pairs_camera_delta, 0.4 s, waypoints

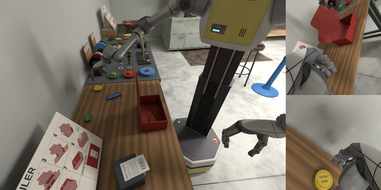R -334 -131 1085, 2 78 62, -99 9 -9, 90, tips 10 -2 133, 25 104 135, 6 105 135, -11 105 131. L 345 184 496, -13 87 47, 82 36 -44, 59, tips 12 -13 134, 25 -88 135, 7 -88 136, -12 -89 131. Base. Camera 715, -2 -76 -65

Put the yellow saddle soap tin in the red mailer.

R: position x=-39 y=+24 z=+27 rotation rx=+0.3 ry=-1.1 rz=-0.3 grip=+1 thumb thumb_x=+0 thumb_y=+0 thumb_z=+0 index index_x=+0 index_y=+0 index_z=+0 middle middle_x=+0 middle_y=+1 middle_z=+0 ring ring_x=+0 ring_y=+0 ring_z=+0 | L: position x=+0 y=+0 z=-1 rotation rx=+0.1 ry=-0.1 rz=+0.1 grip=+1 thumb thumb_x=+0 thumb_y=+0 thumb_z=+0 index index_x=+0 index_y=+0 index_z=+0 middle middle_x=+0 middle_y=+0 middle_z=+0 ring ring_x=+0 ring_y=+0 ring_z=+0 | base forward=+0 left=+0 turn_left=+0.1
